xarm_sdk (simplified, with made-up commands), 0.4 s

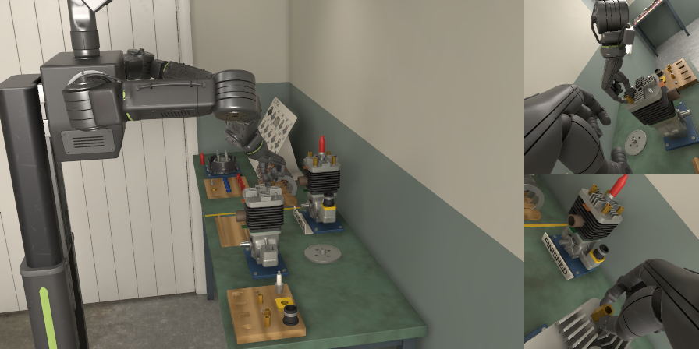R 514 32 231, 3 2 -100, 93 37 4, 0, tips 10 31 104, 18 49 105, 6 37 59, -8 34 53, -18 33 48. L 447 227 314, 12 -29 -95, -35 88 -31, 18, tips 14 -18 90, 14 -60 91, 5 -36 62, -8 -34 55, -18 -32 50. Base. Camera 230 -1392 776, 17 93 -34, 98 -18 -2
right.set_servo_cartesian([513.7, 32.0, 231.2, 177.9, -0.2, 111.7])
right.set_gripper_position(0)
right.move_thumb(9.6, 31.2, 104.1)
right.move_index(18.3, 48.8, 105.3)
right.move_middle(5.6, 36.5, 59.2)
right.move_ring(-8.0, 34.1, 52.7)
right.move_little(-17.7, 33.0, 48.3)
left.set_servo_cartesian([446.9, 227.2, 313.7, -162.0, 0.2, -158.2])
left.set_gripper_position(189)
left.move_thumb(13.8, -17.9, 90.3)
left.move_index(14.0, -60.4, 91.5)
left.move_middle(5.2, -36.5, 62.1)
left.move_ring(-8.4, -34.0, 55.2)
left.move_little(-18.2, -32.5, 49.8)
base.move(0.0, 0.0, 0.0)

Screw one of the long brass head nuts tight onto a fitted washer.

right.set_servo_cartesian([514.0, 32.9, 231.5, 178.1, -0.1, 99.2])
right.move_thumb(17.2, 55.0, 93.6)
right.move_index(17.3, 28.2, 94.9)
right.move_middle(5.6, 36.6, 55.8)
right.move_ring(-8.0, 34.1, 50.8)
right.move_little(-17.4, 33.0, 45.7)
left.set_servo_cartesian([447.0, 228.4, 313.3, -162.0, 0.2, -158.2])
left.set_gripper_position(194)
left.move_thumb(13.8, -17.8, 90.3)
left.move_index(14.1, -60.1, 91.4)
left.move_middle(5.2, -36.5, 61.7)
left.move_ring(-8.4, -34.2, 55.3)
left.move_little(-17.4, -32.7, 50.1)
base.move(0.1, 0.0, 0.0)
